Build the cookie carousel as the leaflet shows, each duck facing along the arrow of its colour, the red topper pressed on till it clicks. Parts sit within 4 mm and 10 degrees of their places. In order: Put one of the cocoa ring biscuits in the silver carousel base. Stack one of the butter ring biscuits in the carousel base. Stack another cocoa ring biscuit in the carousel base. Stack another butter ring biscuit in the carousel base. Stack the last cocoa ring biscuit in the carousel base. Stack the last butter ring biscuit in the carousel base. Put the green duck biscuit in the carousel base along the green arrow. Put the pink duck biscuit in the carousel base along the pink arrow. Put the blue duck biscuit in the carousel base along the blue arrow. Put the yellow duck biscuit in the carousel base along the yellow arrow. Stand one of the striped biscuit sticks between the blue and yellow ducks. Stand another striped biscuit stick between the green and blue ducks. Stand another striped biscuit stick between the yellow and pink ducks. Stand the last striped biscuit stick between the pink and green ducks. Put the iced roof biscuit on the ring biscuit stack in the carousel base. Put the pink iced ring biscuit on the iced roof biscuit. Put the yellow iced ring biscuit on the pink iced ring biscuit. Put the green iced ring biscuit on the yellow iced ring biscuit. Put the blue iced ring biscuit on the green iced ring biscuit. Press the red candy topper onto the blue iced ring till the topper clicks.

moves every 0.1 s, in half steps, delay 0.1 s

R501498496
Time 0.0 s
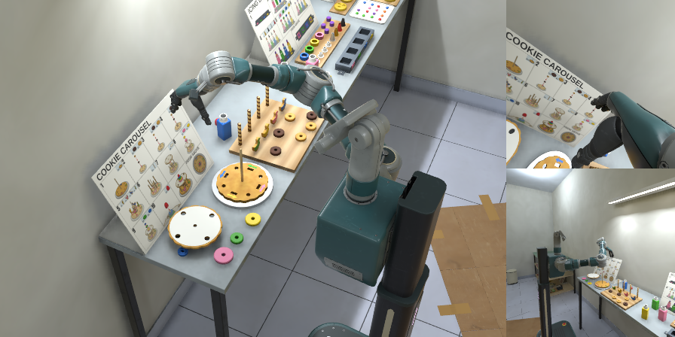C546 R446808595500600500413500549096t515488623i521606624m504606625r487607622l472604602e535798614

R500496497
R500490497e500492500
R503482497e501484501
R503472497e501474501
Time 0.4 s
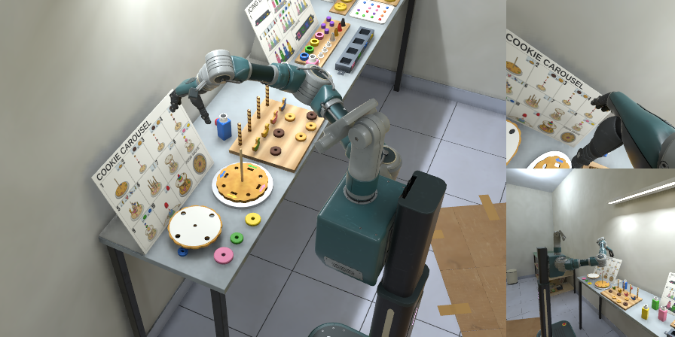C546 R446807595500600500413500549096t515488623i521606624m504606625r487607622l472604602e535798614

R501464499e500466500
R500456497e499462499
R501452496e497460497
R501458496e499464499
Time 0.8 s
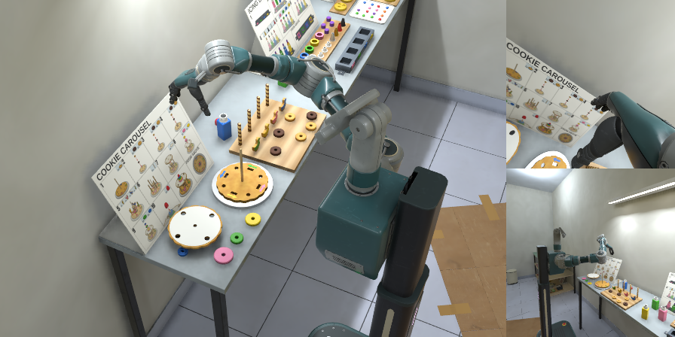C546 R446799595500600500413500549096t515488623i521606624m504606625r487607622l472604602e535790614

R501464496e500468500
R500468497e500468500
R500470497e501472501
R503468497e501472501
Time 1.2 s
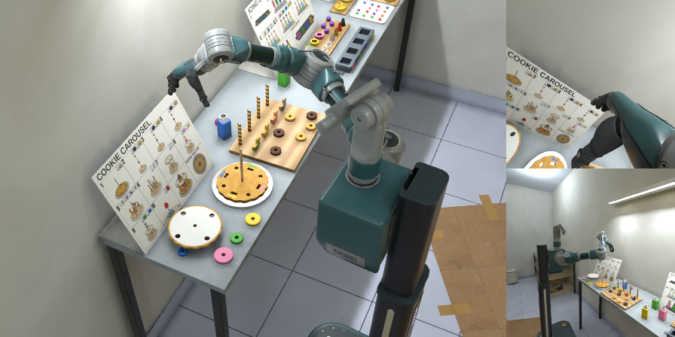C546 R446791595500600500413500549096t515488623i521606624m504606625r487607622l472604602e534782614

R503468497e501472501
R501466496e500470500
R501468496e500470500
R501470496e501470501
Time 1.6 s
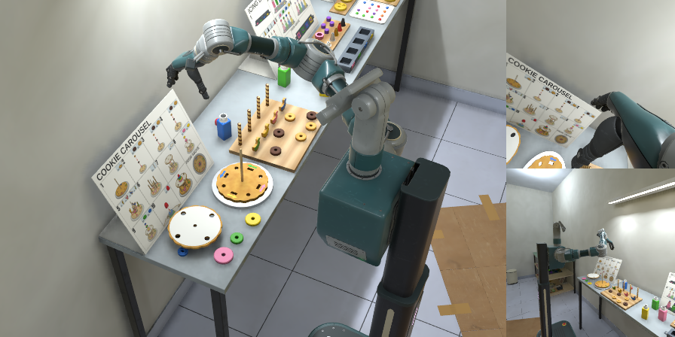C546 R446784595500600500413500549096t515488623i521606624m504606625r487607622l472604602e534776614

R500466497e500468500
R500466497e500470500
R501468496e499472501
R501462496e499466501
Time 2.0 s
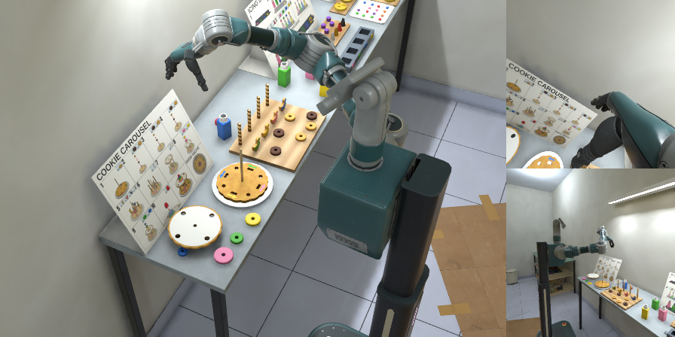C546 R446777595500600500413500549096t515488623i521606624m504606625r487607622l472604602e534768614

R501456496e500458500
R501458496e500460500
R501458499e500462500
R501460499e500464500
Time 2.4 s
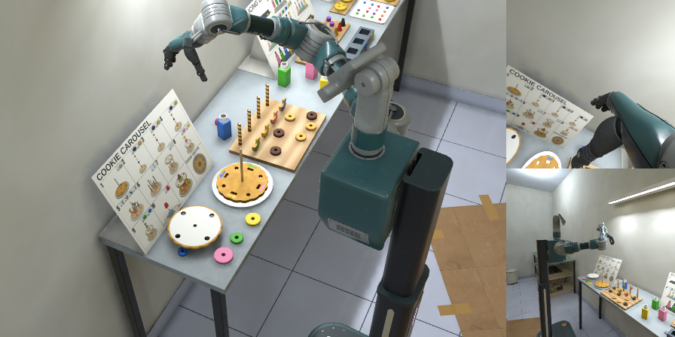C546 R446768595500600500413500549096t515488623i521606624m504606625r487607622l472604602e534760614

R501466496e501468501
R501464496e501466501
R501460496e500462500
R501460496e500462500
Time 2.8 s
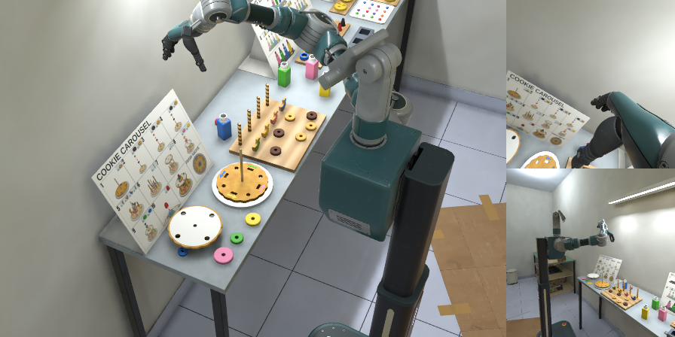C546 R446760595500600500413500549096t515488623i521606624m504606625r487607622l472604602e534752614

R501462496e500464500
R501464496e500466500
R500466497e500470500
R500468497e500472500
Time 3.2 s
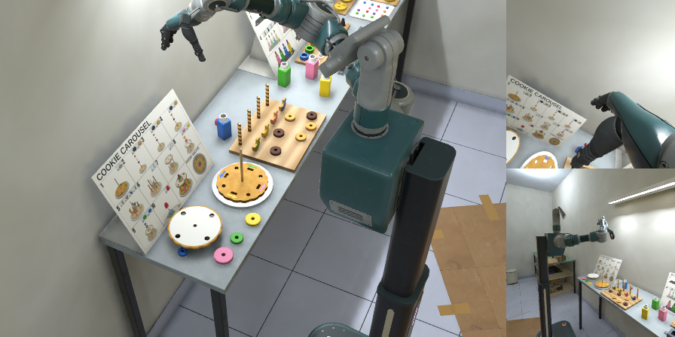C546 R446752595500600500413500549096t515488623i521606624m504606625r487607622l472604602e534743614

R501472496e501474501
R501470496e501472501
R503468497e501470501
R503470497e501472501
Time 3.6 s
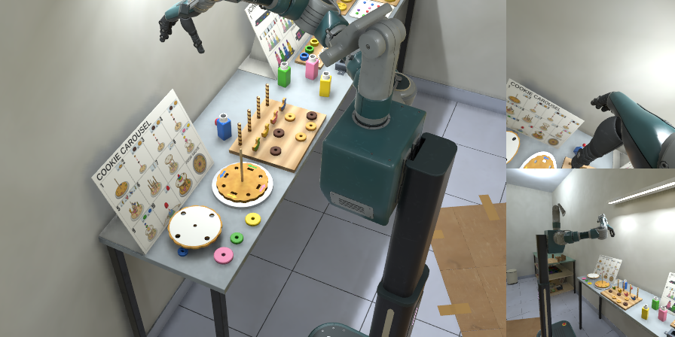C546 R446745595500600500413500549096t515488623i521606624m504606625r487607622l472604602e534737614

R501480496e500478503
R501490496
hold
hold
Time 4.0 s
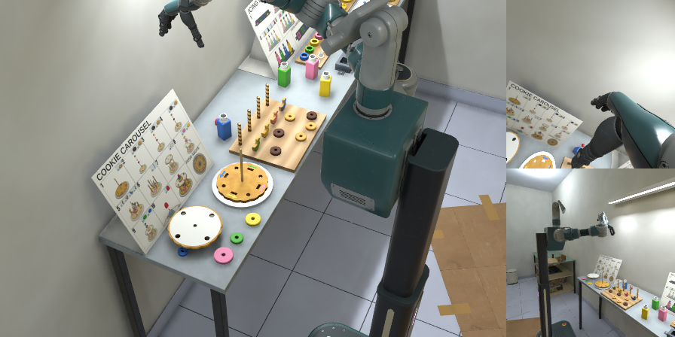C546 R446742595500600500413500549096t515488623i521606624m504606625r487607622l472604602e535732614

hold
hold
hold
B504495504
B512485514
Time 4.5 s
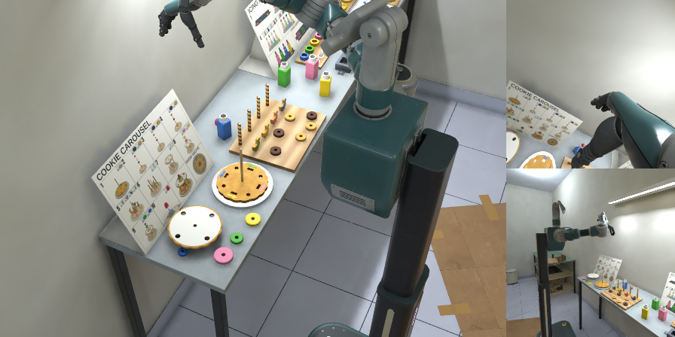C546 R446742595500600500413500549096t515488623i521606624m504606625r487607622l472604602e535732614

B522474525
B529467532
B530466533
B525471528
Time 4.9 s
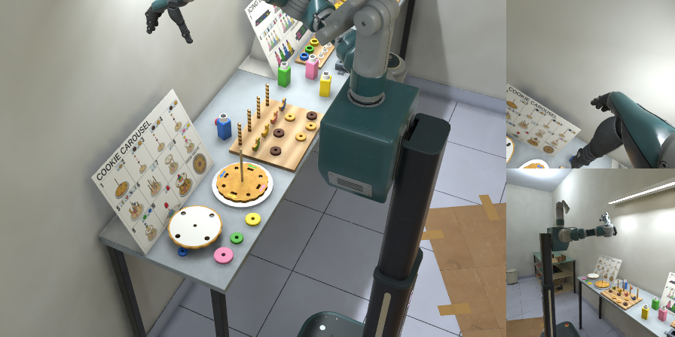C546 R436742600500600500409500542096t515488623i521606624m504606625r487607622l472604602e525732624

B516482517
hold
hold
hold
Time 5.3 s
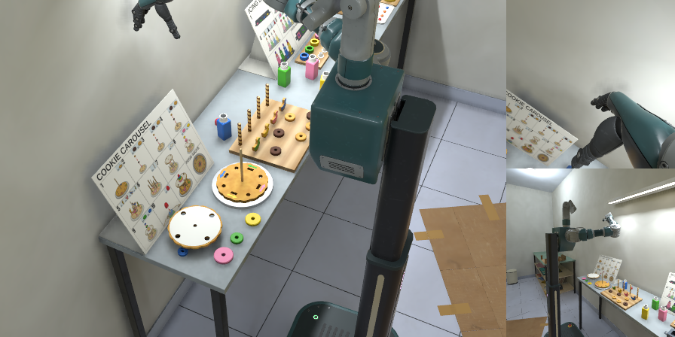C546 R429742603500600500408501538096t515488623i521606624m504606625r487607622l472604602e515732633

hold
hold
hold
hold
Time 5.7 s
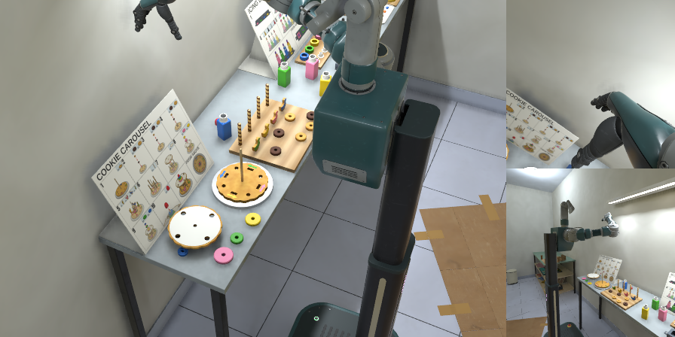C546 R430742603500600500408500539096t515488623i521606624m504606625r487607622l472604602e516732632

hold
hold
hold
hold
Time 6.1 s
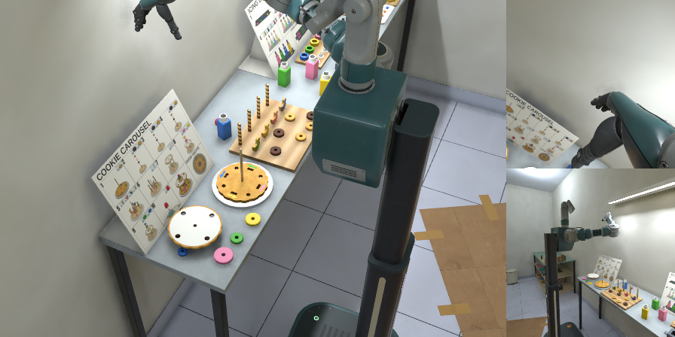C546 R430742602500600500408500539096t515488623i521606624m504606625r487607622l472604602e516732632

Ri498500500m500487500r500495501
Ri496500500m500461491r500472499l501485506
Ri495500500m501444468r501440477l505454502
Rm502455454r502442452l507437477
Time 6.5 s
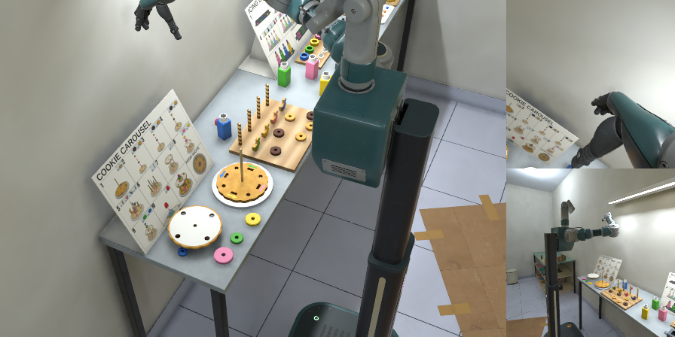C546 R430742603500600500408500539088t515488623i518605624m504577621r487586622l473594607e516732632

Ri498500500m502478461r505468448l506454454
Rm501495480r502494469l504483458
Rr500500490l501500481
Rr500500498l500502495
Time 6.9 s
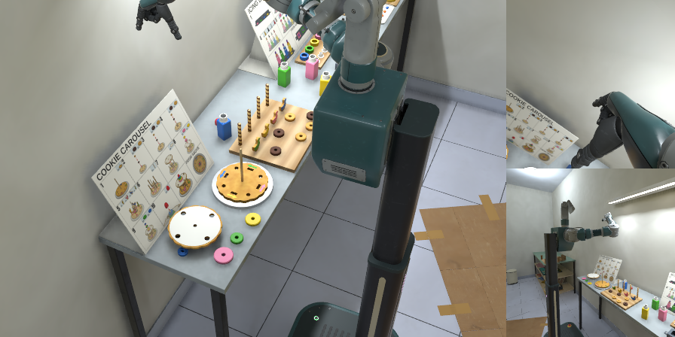C546 R430742603500600500408500539072t515488623i515605624m506544575r490540568l478538563e516732632

R506498495r500500499l501500498
R516492489r500500499
R530486482l500500498
R543480476
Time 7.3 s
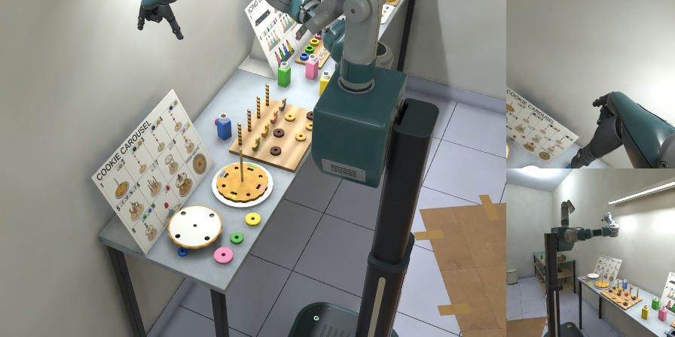C546 R432741602500600500408500539072t515488623i515606624m506544575r490540567l479539560e516732633

R546478474
R537482479
R524490485
R511496491
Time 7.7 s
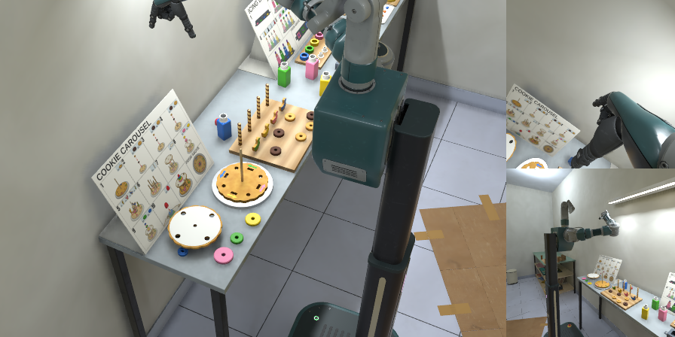C546 R441737598500600500408500539072t515488623i515606624m506544575r490540566l478539559e519730634

hold
hold
hold
hold
R503496495
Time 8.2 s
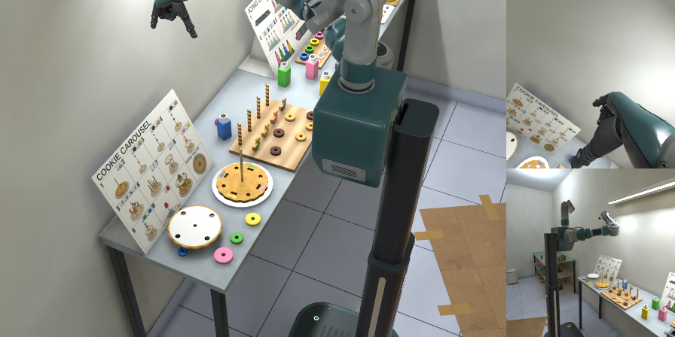C546 R441737597500600500408500539072t515488623i515606624m506544575r490540566l478539559e519730635

R503496492
hold
hold
hold
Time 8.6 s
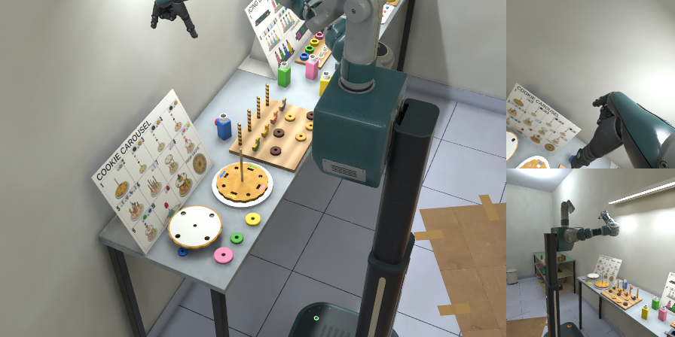C546 R442737597500600500408500539072t515488623i515606624m506544575r490540566l478539559e519729634

hold
R503502497497502500500
R504504499494502500500
R507508502492504499500e518500511
R511512504489506499500e526494515
R512514505485510497500e526496515
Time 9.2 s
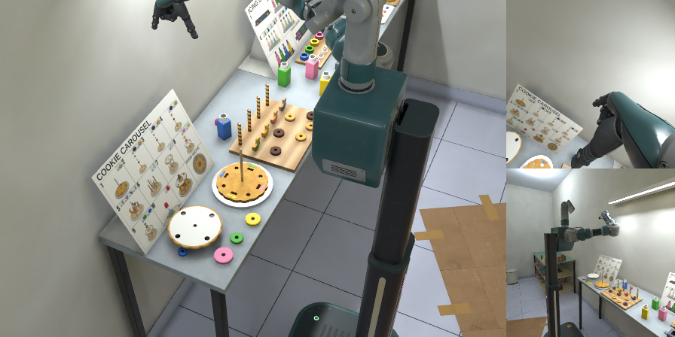C546 R442738597501600496408502540072t515488623i515606624m506544575r490540566l478539559e521730635

R515516505479512497500e530498517
R516520507473514497500e538498520
R522524510469518495500e545498522
R526524512464522494500e552500524
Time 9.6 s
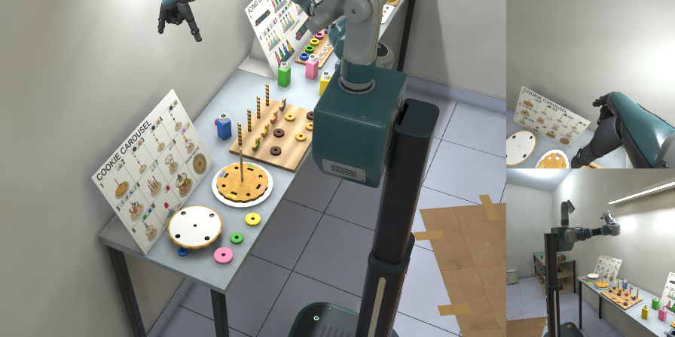C546 R445742599502598480413511547072t515488623i515606624m506544575r490540566l478539559e528729639

R529524512458526494500e561500525
R530524514454530492500e565502523
R533520514448536492500e569504522
R536518517441542490500e576510522
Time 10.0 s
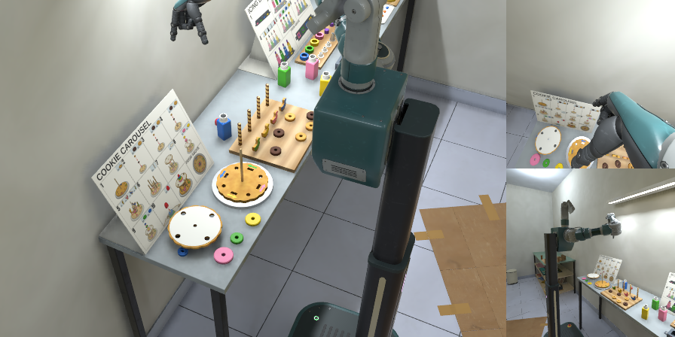C546 R451747601500587451424532557072t515488623i515606624m506544575r490540566l478539559e540728644

R537514521436546489500e584508518
R535510525427552489500e588512514
R536502530420558487500e593518510
R535498538413562485500e596524505
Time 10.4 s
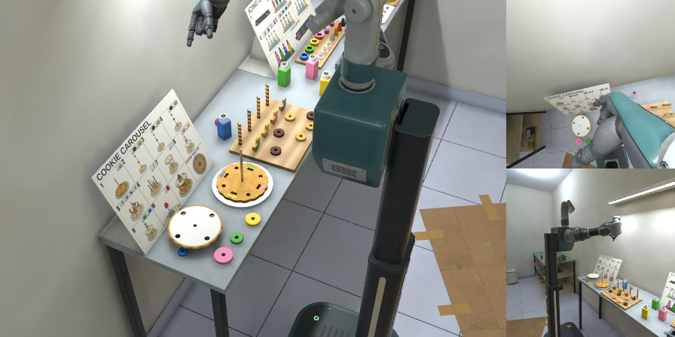C546 R458749605481554418449566555072t515488623i515606624m506544575r490540566l478539559e558730648

R533496551408566484500e599532499
R532494565401570482500e598536492
R535498578394572480500e600542485
R540504592387574481500
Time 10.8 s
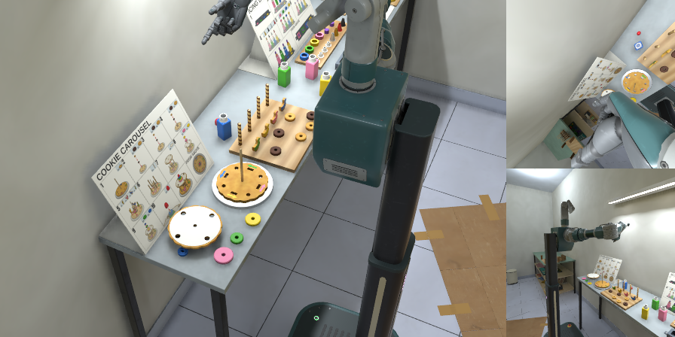C546 R463746616441498420478597514072t515488623i515606624m506544575r490540566l478539559e580736648

R547516607378574483500
R555530619372572486500
R563546623370570490500
R569558620371566497500e576578451
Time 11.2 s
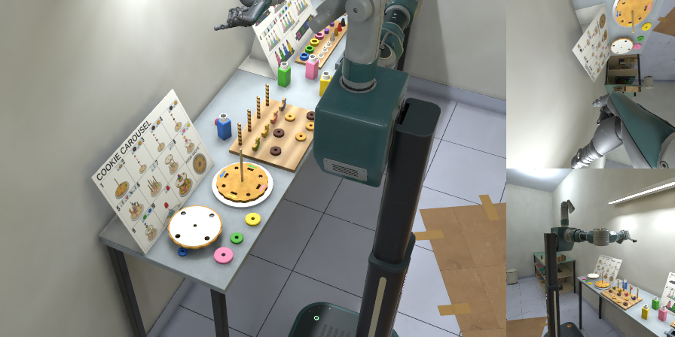C546 R472748643409462487477576439072t515488623i515606624m506544575r490540566l478539559e601746641

R571564613376560503500e564596448
R575574615370562511500
R575580599387556512500
R570576582404552511500
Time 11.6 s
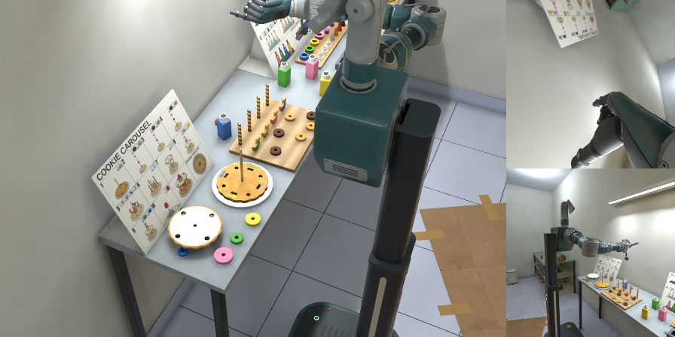C546 R487763672420485558441502420072t515488623i515606624m506544575r490540566l478539559e615762631

R564578569413548512500e523552459
R560580554420540511500
R552584537423534508500
R543584519424530507500e505546469
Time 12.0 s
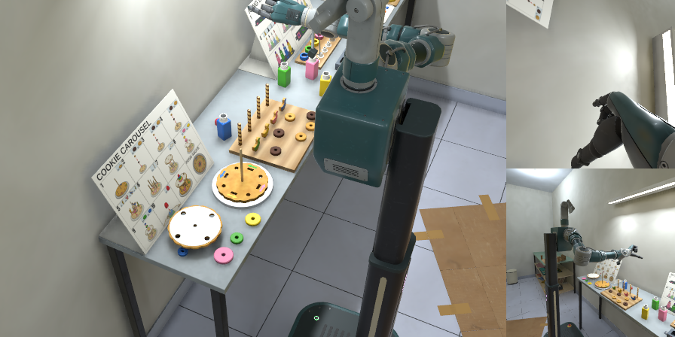C546 R502783689445529578421452462072t515488623i515606624m506544575r490540566l478539559e620773622

R534584500426522506500e501542473
R525582484429514506500e499538474
R518578469429510506500e496536477
R516572460429504503500e494530481
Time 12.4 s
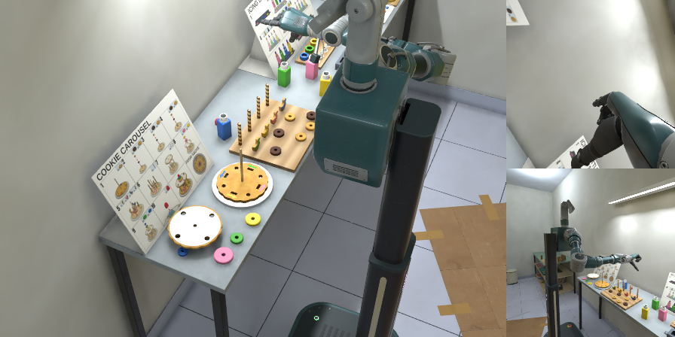C546 R511803689454567558421439508072t515488623i515606624m506544575r490540566l478539559e621784615

R518564456431498499500e494522487
R522550458435496495500e493514492
R530536467445494491500e495508497
R539522477456492488500e497500503
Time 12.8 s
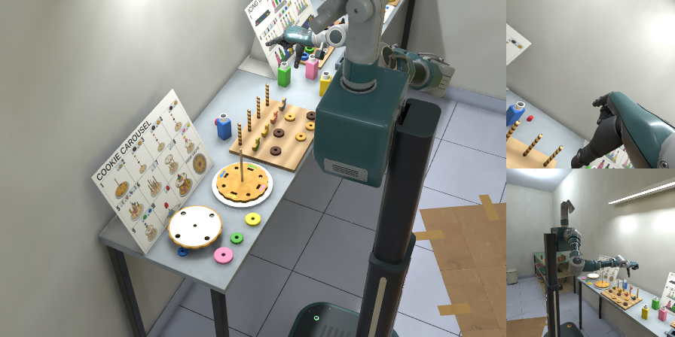C546 R515819679455588517421452538072t515488623i515606624m506544575r490540566l478539559e620790611

R545512488464492486500e498496507
R550506494469494485500e499492511
R550500497474494485500e500488513
R548496498477494485500e500486513
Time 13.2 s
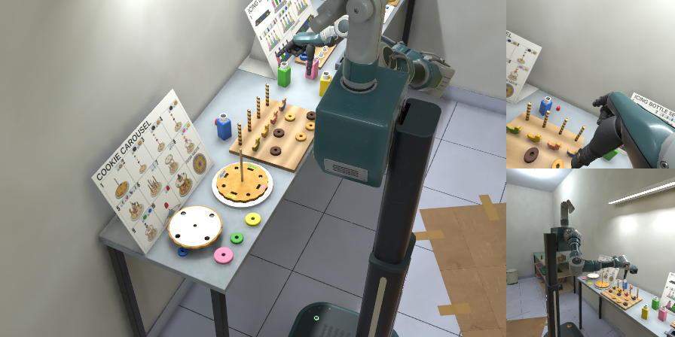C546 R525823675463592488415472545072t515488623i515606624m506544575r490540566l478539559e620789611

R546494498480496486500e499484514
R544492499483496486500e499486511
R538490499484496487500e498488513
R533488498487498490500e498488513
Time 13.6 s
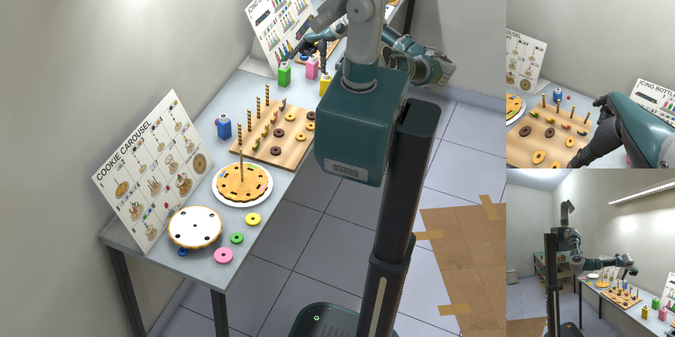C546 R536821675473592473412488545072t515488623i515606624m506544575r490540566l478539559e620786613

R530490498489498491500e498490510
R524492498491498492500e498492510
R517492498493498495500e498492510
R511494498496498495500e498494507
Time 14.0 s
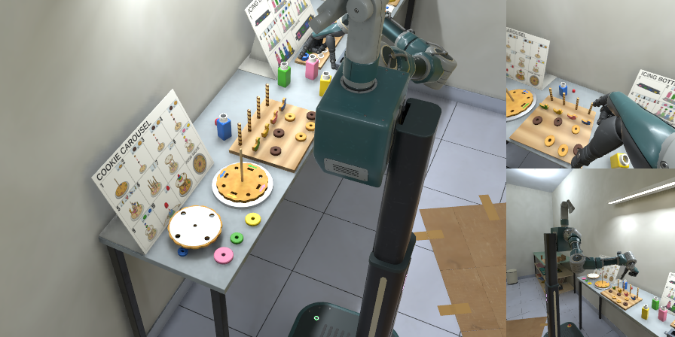C546 R543819674480591464410498544072t515488623i515606624m506544575r490540566l478539559e620784615

R505496496
R500498497
R500498497
hold
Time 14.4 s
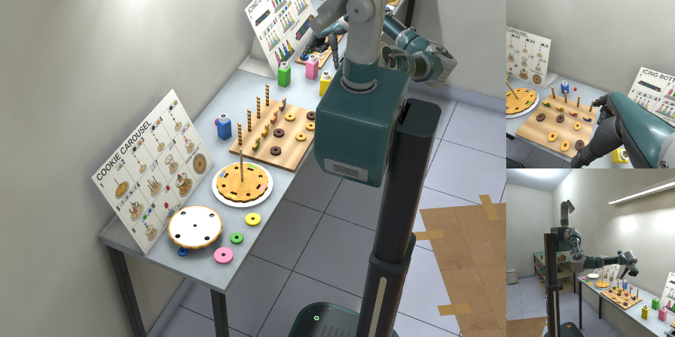C546 R545819674482591462410500544072t515488623i515606624m506544575r490540566l478539559e620784615

hold
hold
hold
R499500498
R496500498
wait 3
R500514497t500505501i500495501
